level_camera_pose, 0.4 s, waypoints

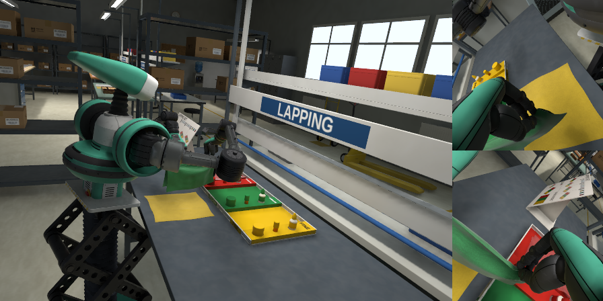R -34 469 1434, 0 100 0, -55 0 84, 0, tips 14 36 124, 24 45 124, 6 47 123, -10 43 56, -22 42 51. L -190 469 1328, 0 100 0, -54 0 84, 0, tips 16 -38 123, 24 -51 125, 5 -47 125, -10 -43 56, -22 -42 51. Base. Camera 1491, 3 27 96, 99 -11 0
R492617608500600500445500584000t500500500i500500500m500500500r500500500l500500500 L453617582500600500446500584000t500500500i500500500m500500500r500500500l500500500 B500500500

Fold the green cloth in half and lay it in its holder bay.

Rt502515494i497494497m499496498l501499501 Lt501486495i498507497m500508495l501501500 B500499500
